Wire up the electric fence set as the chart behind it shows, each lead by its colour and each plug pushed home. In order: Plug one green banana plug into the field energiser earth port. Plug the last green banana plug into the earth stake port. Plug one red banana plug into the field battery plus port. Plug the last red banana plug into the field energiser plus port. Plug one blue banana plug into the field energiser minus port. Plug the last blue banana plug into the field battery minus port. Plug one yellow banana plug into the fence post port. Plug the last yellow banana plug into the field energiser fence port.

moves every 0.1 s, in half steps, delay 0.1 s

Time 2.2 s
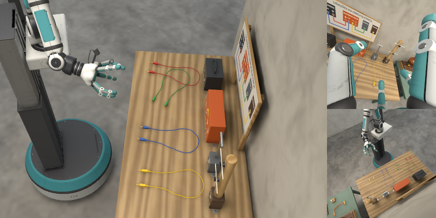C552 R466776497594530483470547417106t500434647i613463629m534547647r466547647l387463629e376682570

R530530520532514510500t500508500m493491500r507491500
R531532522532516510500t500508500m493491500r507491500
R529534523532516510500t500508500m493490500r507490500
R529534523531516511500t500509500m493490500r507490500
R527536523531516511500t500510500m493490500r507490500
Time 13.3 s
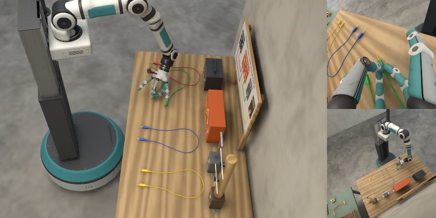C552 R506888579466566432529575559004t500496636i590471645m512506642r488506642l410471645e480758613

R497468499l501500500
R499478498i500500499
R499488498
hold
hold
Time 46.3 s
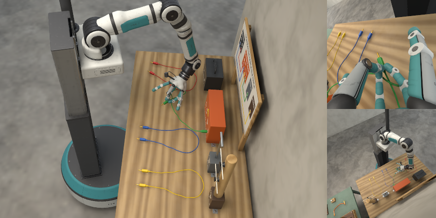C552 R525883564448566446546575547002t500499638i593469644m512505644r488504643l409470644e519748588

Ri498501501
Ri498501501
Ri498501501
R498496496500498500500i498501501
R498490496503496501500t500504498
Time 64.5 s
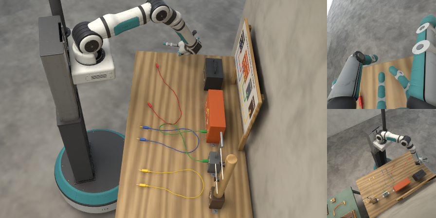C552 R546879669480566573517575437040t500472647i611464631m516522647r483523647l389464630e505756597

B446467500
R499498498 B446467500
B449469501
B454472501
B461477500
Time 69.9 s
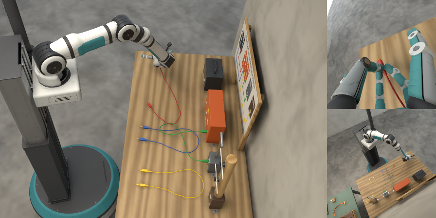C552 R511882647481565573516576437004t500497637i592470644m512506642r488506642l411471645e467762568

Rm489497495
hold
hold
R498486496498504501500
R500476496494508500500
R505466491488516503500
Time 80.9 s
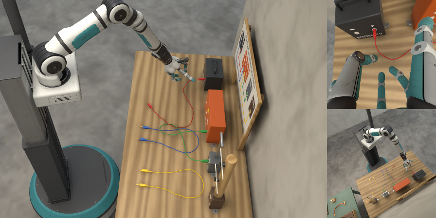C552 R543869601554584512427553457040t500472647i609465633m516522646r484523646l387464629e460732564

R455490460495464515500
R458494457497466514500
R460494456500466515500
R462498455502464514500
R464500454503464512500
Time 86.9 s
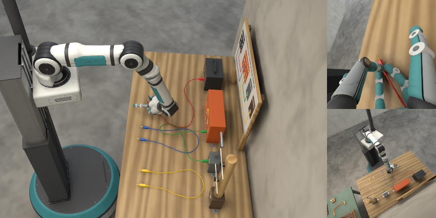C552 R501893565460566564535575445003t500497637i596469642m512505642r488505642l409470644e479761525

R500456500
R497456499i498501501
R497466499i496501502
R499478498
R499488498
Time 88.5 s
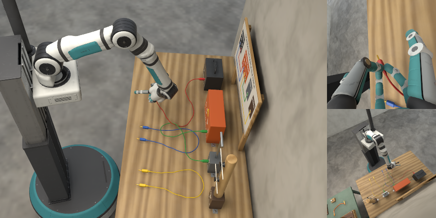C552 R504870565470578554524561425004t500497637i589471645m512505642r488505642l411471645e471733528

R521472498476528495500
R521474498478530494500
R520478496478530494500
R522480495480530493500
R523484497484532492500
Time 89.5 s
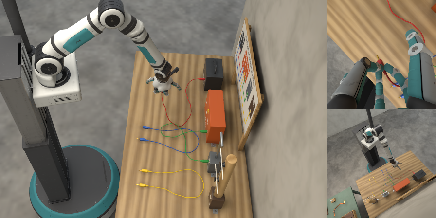C552 R518861563505595529477530407003t500497637i589471645m512505642r488505642l411471645e459715535

R524498496493534488500
R526500496495534487500t500500501r511497494
R526502496496534486500
R526504496498534486500
R528506495498534486500
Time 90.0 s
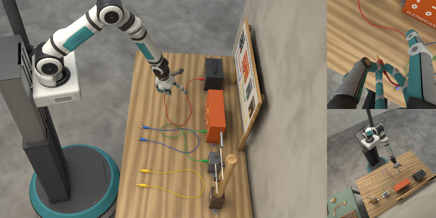C552 R526861562524595519451529418003t500497637i589471645m512505642r488505642l411471645e458715539

R528508495501534487500t500500499
R529510497503534486500m488497495
R528512495504534483500
R530514494506534482500r511497495
R531518496508532482500
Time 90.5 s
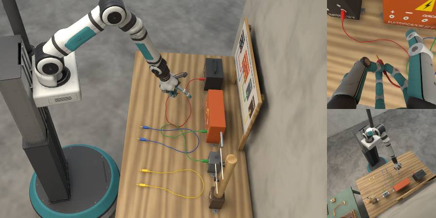C552 R535864561541591509431537438004t500497637i589471645m512505642r488505642l411471645e460718542

R533518497509530481500
R534520494510530483500
R536524494512530482500
R538526493513530479500
R539530495515530479500
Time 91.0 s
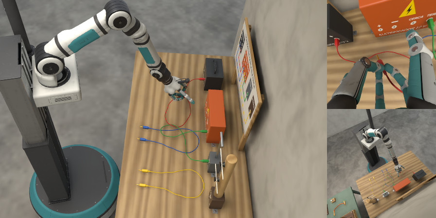C552 R545870561557582503424554463004t500497637i589471645m512505642r488505642l411471645e465727546

R542532496517528478500
R545536494517526478500
R545536494518522480500
R542534496516518480500
R535528496511514485500
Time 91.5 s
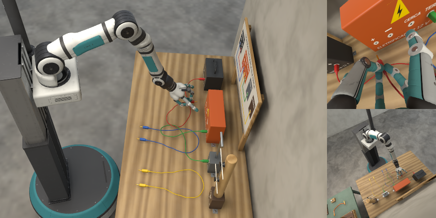C552 R558879560571570498430571492004t500497637i589471645m512505642r488505642l411471645e471743548

R523518497507508491500
R510508498504504494500
R503500497
hold
R499498498
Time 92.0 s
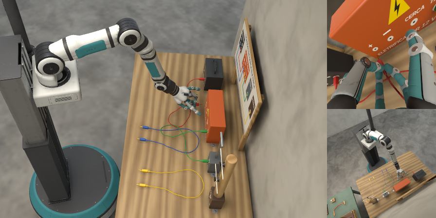C552 R564884559577564497436577502004t500497637i589471645m512505642r488505642l411471645e474751549

hold
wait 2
R503496497501500502500t500500501
R507496497502502504500
R513496495500502504500
R517498493500502506500
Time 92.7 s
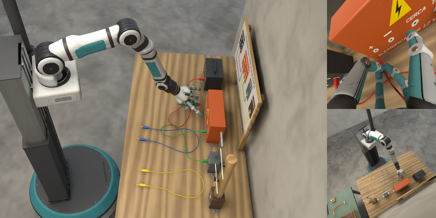C552 R565883559576565496435576503004t500497638i589471645m512505642r488505642l411471645e474751548

R517496495500502506500
R516496496
R514496496501500502500t500501499
R511498495
R512496497500498500500
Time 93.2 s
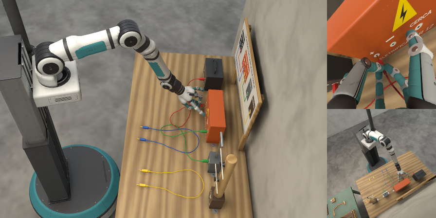C552 R569883558573568496432573503003t500497637i589471645m512505642r488505642l411471645e474752547

R510498498
R507498497
R507498497t500499500
Rm488497494
hold
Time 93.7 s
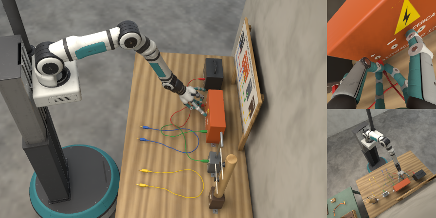C552 R571883558573568496432573503004t500497637i589471645m512505642r488505642l411471645e475753547

Rt500501499m490497495r511497495
hold
R499496498t500501500m491498496
R497496499t500499501m491499497r510498496
R494494500500498496500m495498498r506498497
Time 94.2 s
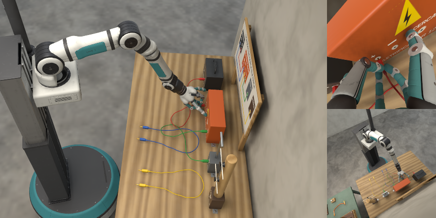C552 R572883558573568496432573503004t500497637i589471645m512505641r488505642l411471645e475753546

R491492499500498494500t500499500m498500499r502500499
R487492499500500494500t500501499m499500499r501500500
R483494501500500496500t500500499m499500499r500501500
R483496501500500496500t500486510i524493484m499511505r501511505l476492484
R487498499501500497500t500488509i523493485m498508504r503508503l478493485
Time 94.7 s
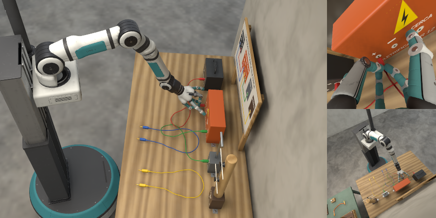C552 R569882559576565497435576502005t500496637i589471645m512506641r488506642l410471645e474752547

R490500498t500496504i514496491m496503501r505502500l487496491
R494500496t500496502i507498494m500503501r500503501l493498494
R497500497m501502502r499502502
Rm501502502
Rt500500501r500501501
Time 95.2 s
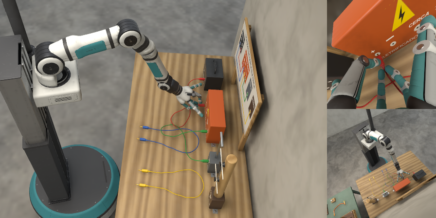C552 R568882559577564497436577502019t500483646i612464630m511514646r489514646l388464630e474751547

Rt500504500m498497500r503497500
Rt500505500m497496500r503496500
Rm497496500r503496500
Rt500502499m498498499r502497499
Rt500507496i498500501m495494496r505493496l503501503
Rt500512493i495501504m492490493r508490493l506502505
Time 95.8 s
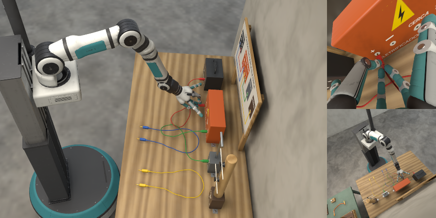C552 R567882559576564497436577502012t500488646i612464630m509512647r491512648l388464630e474751547

R506498498t500513493i494502505m491489492r510489492
R512498497t500509495i494502505m491491493r509491493l506502505
R516494496t500505497i494502505l506502505
R520488496t500487507i506498495m498504502r501504502l494498494
R521488498t500487507m498505503l492497493
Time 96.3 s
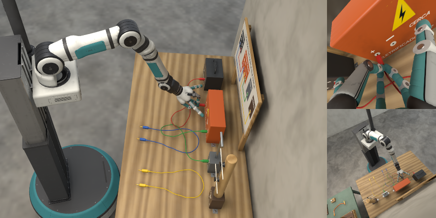C552 R568883559576565497435576502000t500500639i605466636m509506644r492506645l395466636e474752547

R523486497t500489506m498505503r502505502
R523486497t500497502m497501501
R527488497
R529488497m497496498r503496498
R529490497m497493497r504493498
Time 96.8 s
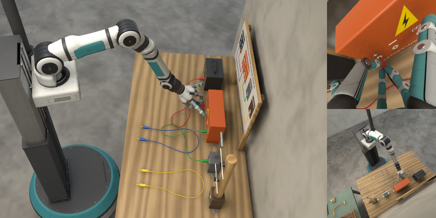C552 R570880558575566497434575502017t500488647i612464630m508516649r491516649l387463629e474751547

R523496499m496490496r504490497
R516500498m496488495r505488496
R510506498m496487495r505487495
R506508498t500499500m496488494r504488494
R506506498t500496499m498492494r502492494
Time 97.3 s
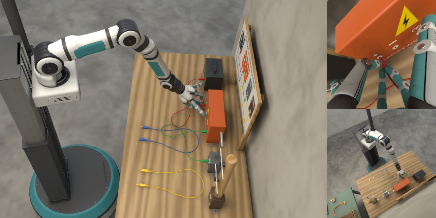C552 R570881559575566497434575502014t500488647i612463630m509514649r492514649l387463629e474751547

R504502498t500499500m496492495r504492495
R504498498t500497500m498497496r502497496
Rt500496500m499501497r501500497
R503496497m500502498r500502498
Rm500503499r500503499
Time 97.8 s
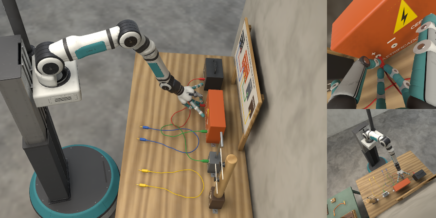C552 R570882558576565497435576502013t500484646i612463630m509509645r491509645l387463629e474752547

Rm500503500
Rm500504501r500503500
Rm501504502r500503501
R497498499m501503503r500503502
R496498500m502503502r499504502
R493498499t500501500m501501501
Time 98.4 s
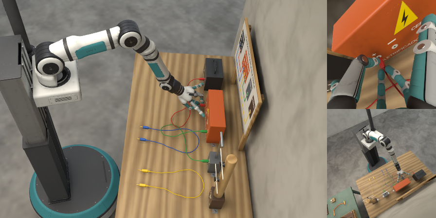C552 R570882558577564497436577502020t500481646i612463630m511515645r490514645l387463629e474752547

R493500499t500506498i499500501m498497498r501498499l502501502
R493500499t500511494i496501504m494492495r505493496l505502504
Rt500499501i501500499m500500501r499500501l500500499
Rr499501502l498499498
Rt500495503m502505502r498504502
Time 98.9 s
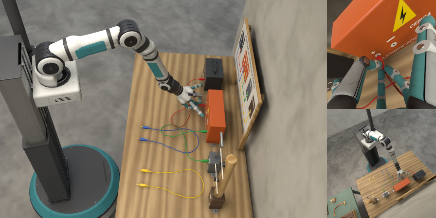C552 R569882559577564497436577502012t500489643i610464632m509512644r490512644l391465632e474752547

Rt500502501m501503501
Rt500504500m501501500
Rt500500499m500499500r501499500
Rt500503498i498501502m497495498r503495498l502501502
Rt500501500i499500500m499499500r500499500l501500500
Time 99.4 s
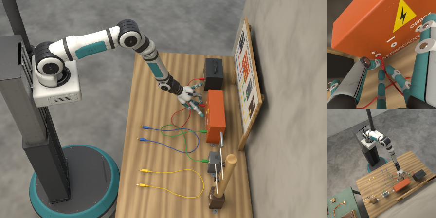C552 R569882559577564497436577502019t500486646i613463629m511516647r488516646l387463629e474752547

Rt500502501m498497500r502498500l500500499
Ri501499499m498497501r502498501l499500499
hold
Rt500503499m498498499r502498499
Rt500509495i495502504m494493495r505493495l503501503
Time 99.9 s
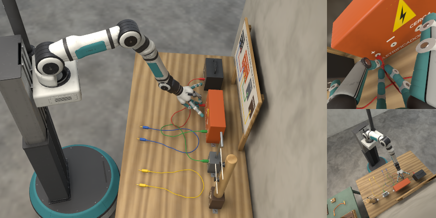C552 R568882559576564497436577502013t500488646i613463629m510512648r490513647l387464629e474752547

R501498497t500514492i494502505m491489492r508489493l506502505
R503496497t500512492i494502505m491489492r509490492l506502505
R510492498i494502505r509491493l506502505
R514490496t500505497i494502505m492492494r508493494l506502505
R518486497i494502504m492493494r508493494l506502505
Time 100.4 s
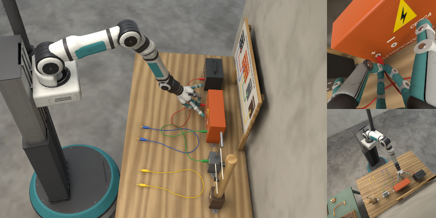C552 R569882559576565497435576502000t500499640i605466635m509508645r491508644l394466635e474752547

R521484498t500501500i494502504m493495496r506496497l506502504
R525482498t500497502i494502504m496497497r504498498l506502504
R529482497t500494504m497498499r503499499l503501502
R531482496i501500500l500499500
R527486497i504499498l497499498
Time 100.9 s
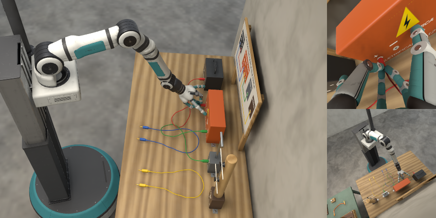C552 R571880558575566497434575502010t500496643i597468641m508515647r491515647l402468640e474751547

R519490499i505499497l496499497
R512498497
R504506498i503499498m497490496
R497510499i502499498l498499499
R496508500t500498500i503499497m498494497r503495498l497499498
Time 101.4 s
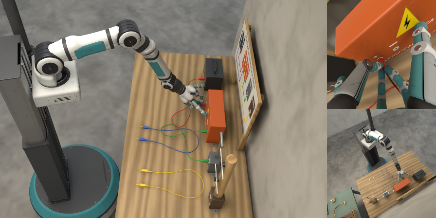C552 R571881558576565497435576502009t500494644i604467637m508513647r490513646l398467637e474751547

R495504498t500494502i506498495m500499500r502499500l493498495
R495502498t500489502i509497493m502504500r499505501l492497493
R495500498t500490502m503506501r498506501l493498494
R495500498t500493501m503506501r498507501l497499497
Ri502499498r499506501l496499496
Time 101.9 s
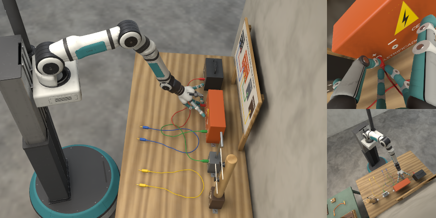C552 R570882558576564497436577502019t500483646i611464631m511514646r489513646l390464632e474752547

Rm500501500r500502500l497499497
hold
R497496499t500498500i500500499m501501500r499500500l497499497
R488492498501502502500t500495500m503504500r497503500
R476486499502506504500t500491500m505507500r495506500
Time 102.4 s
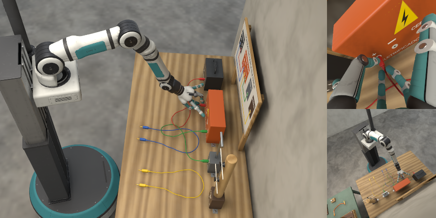C552 R570882558576564497436577502024t500480647i612464630m512516647r488517647l389464631e474752547

R452476498504512505500t500493500
R430468499507518506500i500500501
R417466498508524508500
R414470497508528508500i500500501
R420476494509532505500
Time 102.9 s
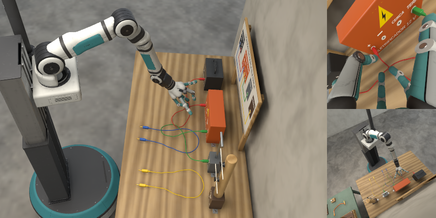C552 R553875558572569489433572517040t500472647i613463629m516523647r484523646l389464631e470740551

R425482492509534505500
R430486492506534504500i501500499
R433488491506534504500
R437492489505534502500
R440492490504534500500i502499498
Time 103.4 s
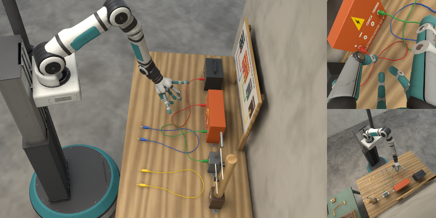C552 R534871556563572473440568541040t500472647i611464631m516523647r484523646l388464631e463730557

R442496491504536500500
R446496490504536500500
R448498489504536500500
R448498489504536500500
R450500490503536501500
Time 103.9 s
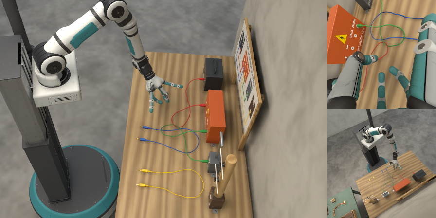C552 R519870553552574457457566562040t500472647i613463629m516523647r484523647l388464630e458728563

R452500489503538501500
R454502489502538499500
R455502486504538498500
R456502488504538500500
R459502489503538501500
